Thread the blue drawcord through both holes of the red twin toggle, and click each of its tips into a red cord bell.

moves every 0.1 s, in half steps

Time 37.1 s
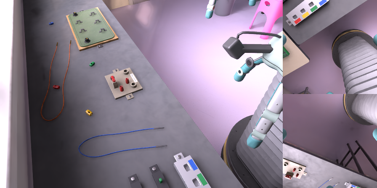C548 R555569398500600500536500407142t500418647i571541647m429541647e560532465 L551571303500600500464500593142t500582647i571459647m429459647e602515254

R502498498 L502498498
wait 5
R504496500
hold
hold
R502498498t500501500i499500500m501500500 Lt500499500i499501500m501501500
R497502490498506496500t500509500i492496500m508496500 L502508498500502500500t500491500i492505500m508505500
R488510479499512490500t500512500i490494500m510494500 L500520494500506498500t500488500i490506500m510506500
R473520464496524480500t500511500i491494500m509494500 L495542490498510496500t500489500i490505500m510505500
R460532449492534471500t500508499i491495499m509495499 L491562485499516492500t500492500i491505500m509505500
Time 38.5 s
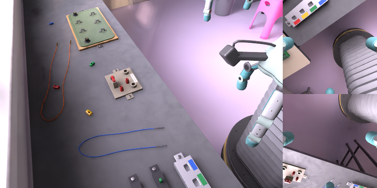C548 R553570396505600499531497405125t500430647i561535647m439535647e558533462 L551574303501600500466501594125t500571647i561465647m439465647e601516254

R445542431487546461500t500506500i491495500m509495500 L488584481497520490500t500494500i490505500m510505500
R436552419482556454500t500505500i491495500m509495500 L486596477497524488500t500495500i490506500m510506500
R431556412478560452500t500506500i490494500m510494500 L484596477497524490500t500495500i491506500m509506500
R431558412474562454500t500507500i490494500m510494500 L488586479497522490500t500493500i490506500m510506500
R438554419473556460500t500508500i490494500m510494500 L491566483498518494500t500492500i490506500m510506500
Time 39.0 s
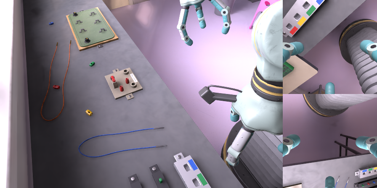C548 R539582378534591476486480403094t500441647i546526647m454526647e552547451 L547594298510599496483505598094t500560647i546474647m454474647e597526256

R448548430475550466500t500508500i490494500m510494500 L497546490498512496500t500492500i490506499m510506499
R460536447478538474500t500508500i490494500m510494500 L498524494t500492500i490506494m510506494
R473524462483528483500t500508500i490494500m510494500 Lt500492500i489506490m511506490
R486512479491518491500t500508500i489494500m511494500 L502500498500502500500t500491499i489506487m511506487
R495504488t500511500i489494500m511494500 Lt500489495i490505491m510505491
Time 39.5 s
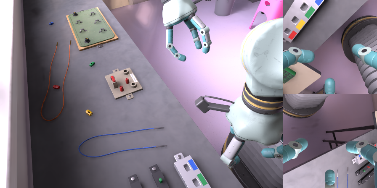C548 R532588368540581457460473412063t500453647i531518647m469518647e552559446 L547599297511599495487506599059t500547646i529484635m471484635e596529257

Rt500512500i489494500m511494500 Lt500488491i491505495m509505495
Rt500512500i489494500m511494500 Lt500488489i491505499m509505499
Rt500512500i489493500m511493500 Lt500487490i489506499m511507499
Rt500513500i489494500m511494500 Lt500490494i490506500m510506500
Rt500513500i495497500m506497500 Lt500493498i495503500m505503500
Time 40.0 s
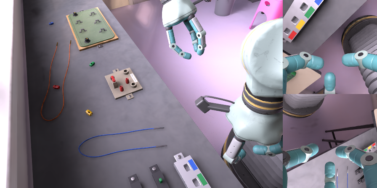C548 R531588368540581456459473413030t500470647i517510647m483510647e552559446 L547599297511599495487506599028t500529633i516490633m484491633e596529257

R504496500t500513499i496497499m504497499 Lt500495499i496502500m503502500
R506494498t500505499i496498498m504498498 L504496498t500496500
Rt500509496i485491492m514491492 L506496498t500494500i499501500
Rt500504500i499500500m501500500 Lt500493500
Rt500502501 Lt500494500
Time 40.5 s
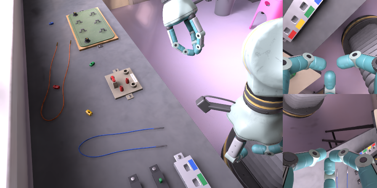C548 R532588368540581456459473413006t500485645i508504644m492504644e552559446 L547599297511599495487506599017t500519633i513493633m487493633e596529257

Rt500500502 Lt500495500
Rt500505497i493496496m507496496 Lt500498499i497502498m504502498
Rt500501501i501501501m498501501 Lt500498500i499500500m501500500
Rt500500501i502501501 Li500499500 B500499501
Li501499501 B502494503
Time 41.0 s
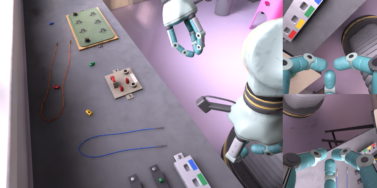C548 R532588367540581456459473413009t500486646i510506646m490506646e552559446 L547599297511599496487506599012t500515633i512493632m489493632e596529257

Rm498501501 Lt500499500 B504486508
Lm499500500 B506478513
B508470517
R500498506 B510462521
B513455525
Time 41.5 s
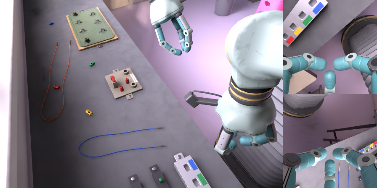C548 R522588372542581459465473410012t500486647i512507646m488507647e539559451 L542599302511599496481506598013t500514633i512492633m487493633e594529265

B515450529
B516446532
L500498500 B517441534
B518437536
B519435537
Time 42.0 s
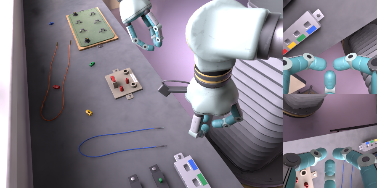C548 R501588380547581464476473407012t500486647i512507646m488507647e510559459 L530599313512599498469506595013t500514633i512492633m487493633e586529281

B520434538
B520434538
B519435538
B519437537
B518439535
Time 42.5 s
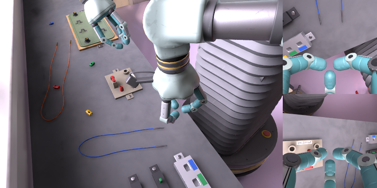C548 R477588385552581471490472404012t500486647i512507646m488507647e474559465 L514599323512599499456506590013t500514633i512492633m487493633e575529300

B517443533
B515448530
B513454527
B511460523
B509467519
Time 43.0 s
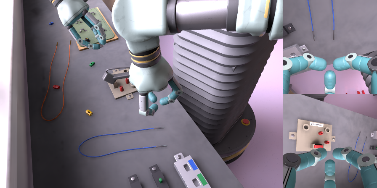C548 R459588387554581477499472404012t500486647i512507646m488507647e446559466 L502599329512599500447506585013t500514633i512492633m487493633e565529312

B507474514
B505482510
B503491506
hold
hold
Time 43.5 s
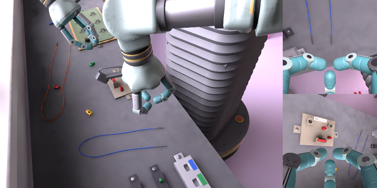C548 R454588386555581478502473404012t500486647i512507646m488507647e438559465 L499599330512599501445506583013t500514633i512492633m487493633e562529316

hold
hold
hold
hold
hold
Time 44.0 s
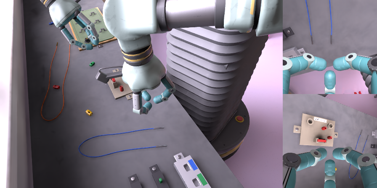C548 R454588387555581478502472404012t500486647i512507646m488507647e438559466 L499599330512599501445506583013t500514633i512492633m487493633e561529316

hold
R510502499500494504500t500497500i503501500m497501500 L506504500
R514510497499488510500 L508512503
R525522494499478518500 L510526503500498500500
R537534491500470526500i501501500 L514538503
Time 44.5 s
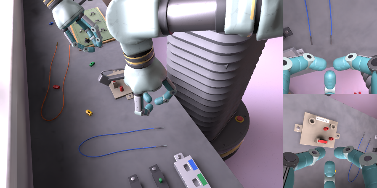C548 R456590386551584482511473404018t500483647i515508646m485508647e438559465 L500601330512599501444506583013t500514633i512492633m487493633e561530316

R549546488499458534500 L518552505500496500500
R557554487499450540500 L522562506500496500500
R561560485498444544500 L523570508500494500500
R563562485498444546500 L523572508
R563562485498444546500 L521566508500496500500
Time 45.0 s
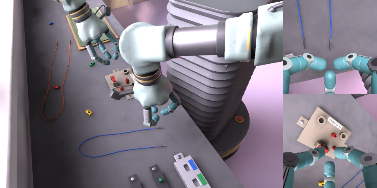C548 R466602384532595495547480414018t500483647i515509646m485508647e439559455 L504614331512599501442506581013t500514633i512492633m487493633e563538314

R561562487496444544500 L520554506
R557556487497448542500 L516540505500496500500
R551550490497454536500 L512528503
R541538493500466528500 L508516503
R528526496500476520500
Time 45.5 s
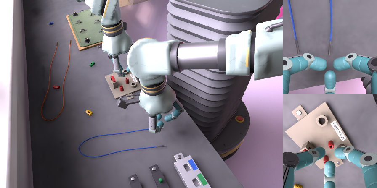C548 R477614381503600500578498438018t500483647i515509646m485508647e441559444 L506623332512599502440506580013t500514633i512492633m487493633e565544314

R516512497499486512500
hold
R504500500
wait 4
R500498502
hold
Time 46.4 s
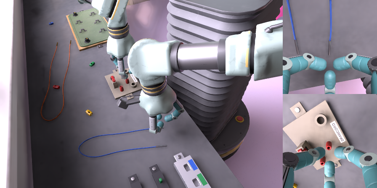C548 R478616381500600500581500441018t500483647i515509646m485508647e442559441 L506623332512599502440506580013t500514633i512492633m487493633e565544314

hold
hold
R502502502
R502506502
R502514502
R500518502
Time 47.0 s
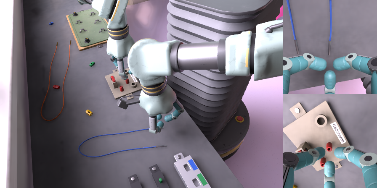C548 R478617381500600500581500441018t500483647i515509646m485508647e442560442 L506623332512599502440506580013t500514633i512492633m487493633e565544314

R500524502
R500528502
R502528502
R502524502
R502516500500500500500
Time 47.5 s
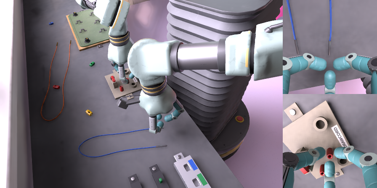C548 R477623381500600500581500441018t500483647i515509646m485508647e443563442 L506623332512599502440506580013t500514633i512492633m487493633e565544314

R502510500
R502506500
hold
hold
hold
Rt500504500i497498500m504498500
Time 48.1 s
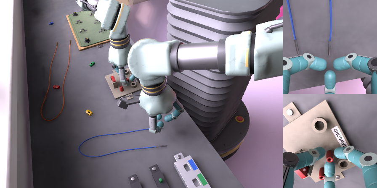C548 R477625381500600500581500441018t500483647i515509646m485508647e443564442 L506623332512599502440506580013t500514633i512492633m487493633e565544314

Rt500505500i496498500m505498500
Rt500505500i496498500m505498500
Rt500502499i498499499m502499499
Rt500505498i494497497m506496497
Rt500507496i490494495m510494494
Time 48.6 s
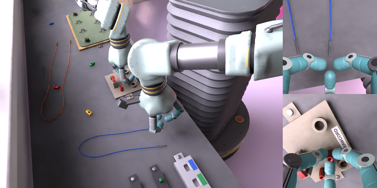C548 R477625381500600500581500441009t500488646i511507646m489506647e443564442 L506623332512599502440506580013t500514633i512492633m487493633e565544314

Rt500508496i490494494m511493493
R502494502m510494494
R502490502i491495495
R502486502500502500500
R500482502500506500500
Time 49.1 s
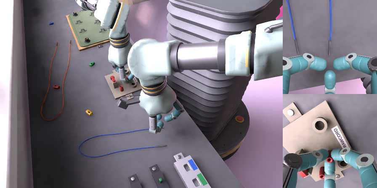C548 R477624381500600500581500441006t500489646i510505645m490506646e443564442 L506623332512599502440506580013t500514633i512492633m487493633e565544314

R498482506500514500500
R495482510500522500500
R493488513500532500500
R491492515500538500500
R491496517500544500500
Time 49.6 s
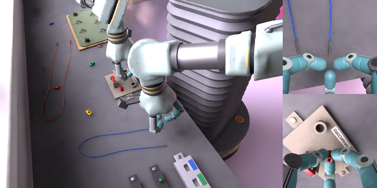C548 R476621383500600500570500429007t500489646i510505645m490506646e442564445 L506623332512599502440506580013t500514633i512492633m487493633e565544314

R489498517500546500500
R488498519500548500500
R488498519500548500500
R488498519500548500500
R489498517500548500500
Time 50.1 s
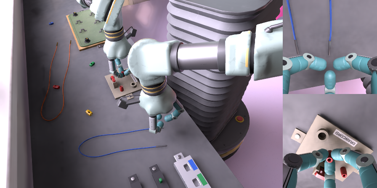C548 R474621386500600500545500411007t500489646i510505645m490506646e442566449 L506623332512599502440506580013t500514633i512492633m487493633e565544314

R488498519500548500500
R489498517500546500500
R489500517500544500500
R491502517500542500500
R493504513500534500500
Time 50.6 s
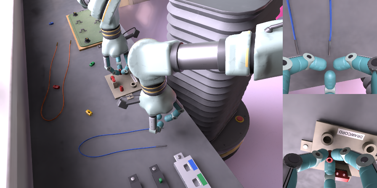C548 R471622390500600500511500401007t500489646i510505645m490506646e442569454 L506623332512599502440506580013t500514633i512492633m487493633e565544314

R495508510500526502500
R497512508500516502500
R500512504
R502508502500504500500
R502504500
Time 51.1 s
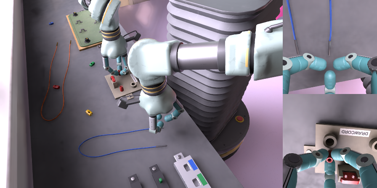C548 R470624391500600500498500400007t500489646i510505645m490506646e443572456 L506623332512599502440506580013t500514633i512492633m487493633e565544314

hold
hold
hold
R502498502t500506497i493497497m507495496
Rt500502499i498499499m502498499
Rt500499500i501500500m499500500
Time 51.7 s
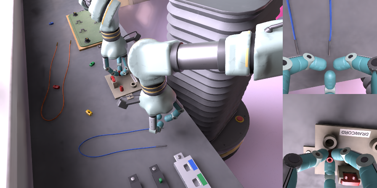C548 R470624391500600500498500400007t500489646i510506646m490506646e443572456 L506623332512599502440506580013t500514633i512492633m487493633e565544314

Rt500498500i502501500m498501500
Rt500497500i503501500m498502500
hold
Rt500498500i501501500m498501500
Rt500498500i501501500m498501500
R502496500i501501500
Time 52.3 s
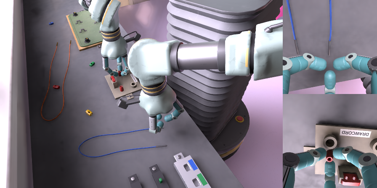C548 R470625392500600500498500400015t500484646i513507646m486508646e443572456 L506623332512599502440506580013t500514633i512492633m487493633e565544314

R502492500
R502486500t500499501i501501501
R500476500
R496468498498500498500m499500500
R487456491495498490500
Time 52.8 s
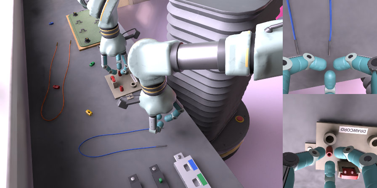C548 R469621391501600499498499400018t500483647i515509647m485508646e442570456 L506623332512599502440506580013t500514633i512492633m487493633e565544314

R473448484491496481500
R454440470486494469500
R435438461481492458500
R422436452476490450500
R414436447472488446500
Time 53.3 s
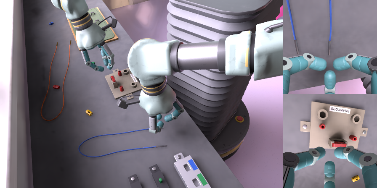C548 R458609384527596489502488401018t500483647i515509647m485508646e441567459 L506623332512599502440506580013t500514633i512492633m487493633e565544314

R418442449472488448500
R429450454476490454500
R447462466481494464500
R464470475486496475500
R481482486
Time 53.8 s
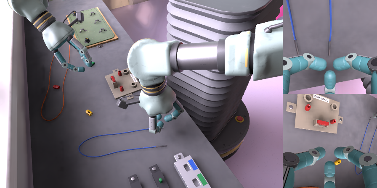C548 R446600375553582478502473404018t500483647i515509647m485508646e440563454 L506623332512599502440506580013t500514633i512492633m487493633e565544314

hold
R500496500498500498500
hold
hold
hold
L502502500
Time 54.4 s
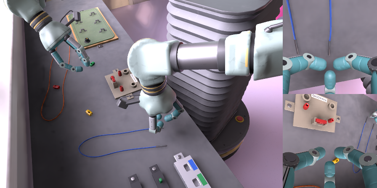C548 R445600375555580477502472404018t500483647i515509647m485508646e440563453 L506623332512599501440506580013t500514633i512492633m487493633e565544314

L502508500
L504516500500502502500
L504522500
L504528500
L504530500
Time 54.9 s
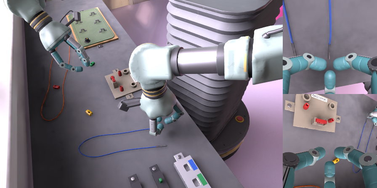C548 R445600375555580477501472404018t500483647i515509647m485508646e440563453 L506626332512599501441506581013t500514633i512492633m487493633e565547314

L504528500
L504522500
L504514500
L504510500
hold
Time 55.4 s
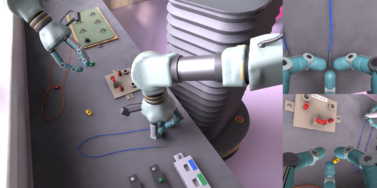C548 R445600375555580477501472404018t500483647i515509647m485508646e440563453 L507631332512599501441506581013t500514633i512492633m487493633e565550314

hold
hold
Rt500502499i497498499m502499499 Lt500495500i496503500m504502500
Rt500506498i493496497m506497498
Rt500502499i498499499m501500500 Li496503500m504502500
Rt500504499i496497498m504498499 Lt500496500i496503500m504502500
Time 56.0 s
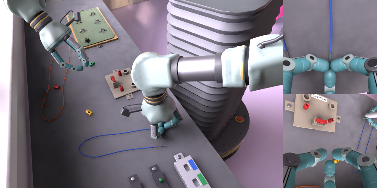C548 R445600375555580477501472404011t500486646i511506645m488507645e440563453 L507632332511599501441506581005t500510632i509495632m490494633e565550314

Rt500499500i501500500m499500500 Lt500498500i496502500m504502500
Rt500503499i496498498m504498498 Lt500501500i501500500m504503500
Rt500498501i503502502m499501501 Lt500499499i498502498m502502498
Lt500496497i496503496m504502496
L502498500
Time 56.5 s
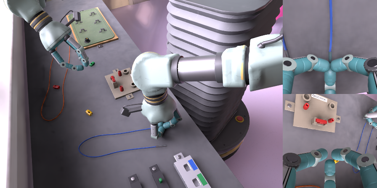C548 R445600375555580477501472404010t500486646i511506646m489507646e440563453 L507632332512599501441506581001t500509632i508496632m493497632e565550314

L502494502
L502486502
L502474502
L495460508504500502500
L482448519507500507500
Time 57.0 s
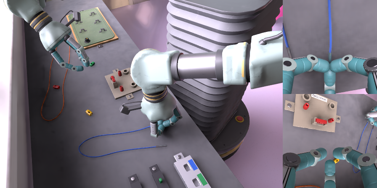C548 R445600375555580477501472404013t500486646i513507647m488507646e440563453 L507630332512599501441506581001t500509632i507495632m493496632e565548314

L465442535513500511500
L448442552519500516500
L430446567524498520500
L417454578528498524500
L411462583532498527500e464538525
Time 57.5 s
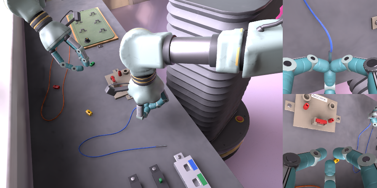C548 R445600375555580477501472404013t500486646i513507647m488507646e440563453 L495618343500599515441488580001t500509632i507495632m493496632e562546316

L407470587532498527500
L405476587532498527500
L403484586532498527500
L405488587530498527500
L411490583526498522500
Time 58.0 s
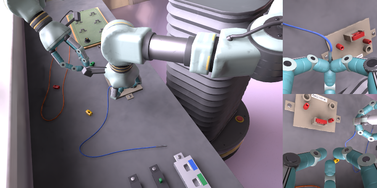C548 R445600375555580477501472404013t500486646i513507647m488507646e440563453 L474614362483591537445460573001t500509632i507495632m493496632e553556323

L424490576519498518500
L439490565513498513500
L456492553
L471494538504500504500
L484494523
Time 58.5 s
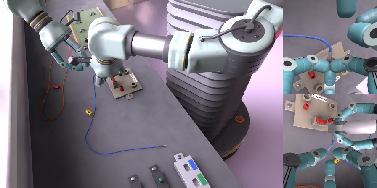C548 R445600375555580477501472404013t500486646i513507647m488507646e440563453 L461612375475586545448449569001t500509632i507495632m493496632e544560331

hold
L500496504
hold
hold
hold
Li497504498m504502497
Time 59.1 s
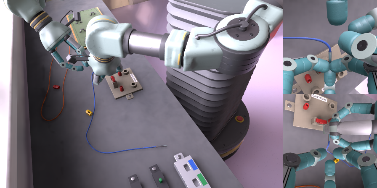C548 R445600375555580477501472404013t500486646i513507647m488507646e440563453 L460612376475586545448449568001t500509632i507495632m493496632e543560333

hold
hold
hold
R506500500
R510506499
R516514499502502498500
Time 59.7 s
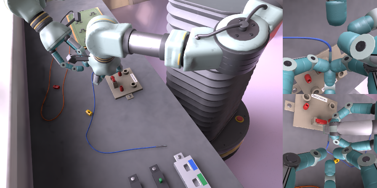C548 R446600375555580477501472404013t500486646i513507647m488507646e440563453 L460612376475586545448449568001t500509632i508496632m494496632e543560333

R522522498502504498500
R526528498502504496500
R528530498
R526526498500504498500
R524520498
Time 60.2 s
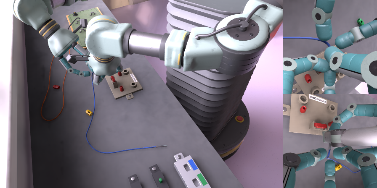C548 R450606374556580477499473404013t500486646i513507647m488507646e442568454 L460612376475586545448449568001t500509632i508496632m494496632e543560333

R518514497
R514510499
hold
R506500500
hold
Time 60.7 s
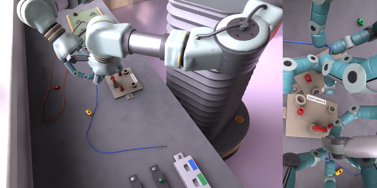C548 R452609374556580477498473404013t500486646i513507647m488507646e443570454 L460612376475586545448449568001t500509632i508496632m494496632e543560333

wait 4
R504496500
hold
hold
Ri499499499
Rt500504498i494497497m504497498
Rt500503500i497498500m502499500
Rt500501500i499499500m501499500
Rt500503499i496498498m504497498
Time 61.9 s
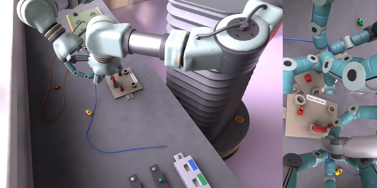C548 R452609374556580476498473404007t500488646i509505646m490506645e443570454 L460612376475586545448449568001t500509632i508496632m494496632e543560333

Rt500507497i491495495m509495495
Ri491495495m509495495
R502496500t500506497
Rt500506497
Ri493495496 Lm503503497
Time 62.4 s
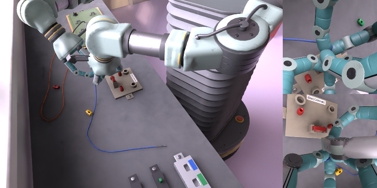C548 R452609374556580477498473404000t500490645i507505645m495503643e443570454 L460612376475586545448449568001t500509632i508496632m494496632e543559333

hold
hold
hold
hold
hold
